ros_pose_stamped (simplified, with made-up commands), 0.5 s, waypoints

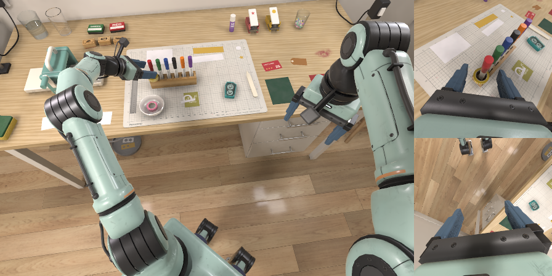R 363 12 1077, 0 0 -100, 0 100 0, 94. L 388 635 846, 76 -14 -64, -18 -98 0, 66. Camera 7 39 1528, 37 28 -89, 61 -79 0
right_pose: {position: {x: 0.3634, y: 0.0119, z: 1.0773}, orientation: {x: 0.000, y: 1.000, z: 0.000, w: 0.000}}
right_gripper: {position: 0.0940}
left_pose: {position: {x: 0.3880, y: 0.6350, z: 0.8460}, orientation: {x: 0.902, y: -0.081, z: 0.422, w: 0.038}}
left_gripper: {position: 0.0659}

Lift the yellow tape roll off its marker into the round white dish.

right_pose: {position: {x: 0.3631, y: 0.0120, z: 1.0774}, orientation: {x: 0.000, y: 1.000, z: 0.000, w: 0.000}}
left_pose: {position: {x: 0.4010, y: 0.6326, z: 0.8131}, orientation: {x: 0.902, y: -0.081, z: 0.422, w: 0.037}}
